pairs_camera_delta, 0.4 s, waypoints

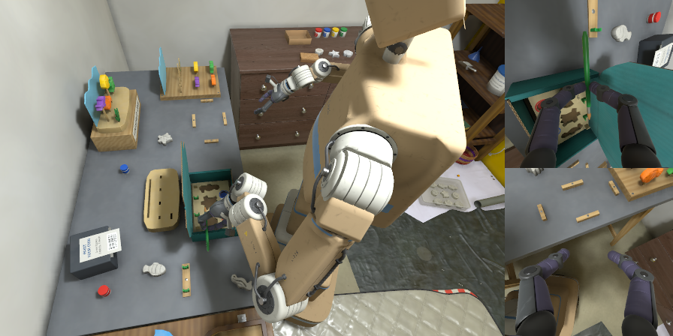R 30 -266 1203, -67 30 68, 27 -76 59, 60, tips 0 -39 146, 0 38 147. L -141 184 879, -58 55 60, -80 -23 -55, 3, tips 0 8 145, 0 -11 146. Base. Camera 926, 7 -60 -80

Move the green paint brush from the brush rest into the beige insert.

R: position x=+1 y=-1 z=+1 rotation rx=-0.1 ry=-0.1 rz=+0.0 grip=+1 thumb thumb_x=+0 thumb_y=+0 thumb_z=+0 index index_x=+0 index_y=+0 index_z=+0 | L: position x=-38 y=-89 z=+80 rotation rx=-1.9 ry=-7.7 rz=+5.6 grip=-3 thumb thumb_x=+0 thumb_y=-8 thumb_z=-4 index index_x=+0 index_y=+14 index_z=-5 | base forward=+0 left=+0 turn_left=+0.0
